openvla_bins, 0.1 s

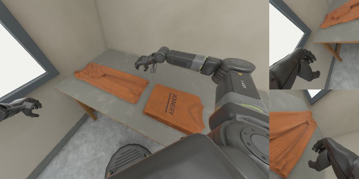R 52 -160 701, 0 30 95, -93 -34 10, 39, tips 15 20 124, 21 74 125, 4 74 125, -12 73 121, -27 76 109. L -541 119 499, -11 60 79, 39 76 -53, 38, tips 15 -20 125, 21 -73 126, 4 -73 125, -12 -74 122, -28 -76 109. Base. Head -22 48. Camera 572, 2 -64 -77

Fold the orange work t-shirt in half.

134 132 127 118 127 136 102 128 128 128 128 128 128 128 128 128 128 128 128 128 128 128 128 128 128 128 128 128 101 128 128 128 128 128 128 128 128 128 128 128 128 128 128 128 128 128 128 128 128
